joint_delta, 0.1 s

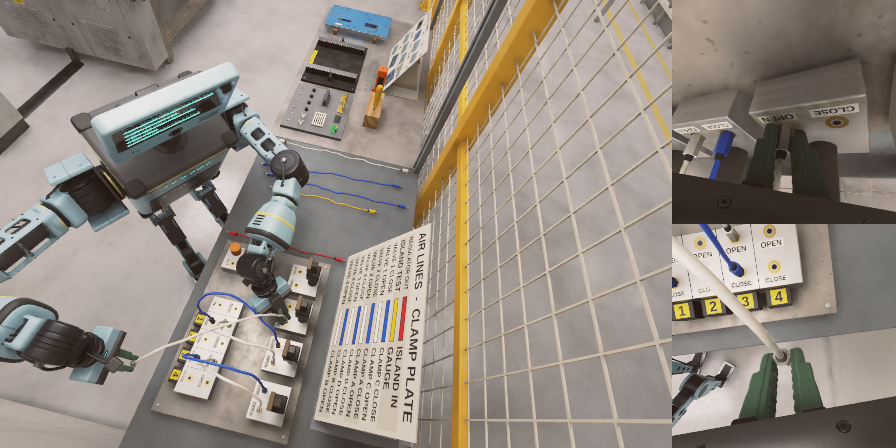R joints 145 71 -101 100 102 -85 -9, 521 -405 161, 22 16 -96, 61 -79 1, 14. L joints 131 -2 -108 67 72 -64 75, 676 -51 71, 58 -2 -81, 4 100 0, 15. Torso joints 357. Base. Camera 891 -202 1062, -30 43 -85, 70 70 11

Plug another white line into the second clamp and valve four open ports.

R499500500500500501500486 L499497502493508496490515 B500500500
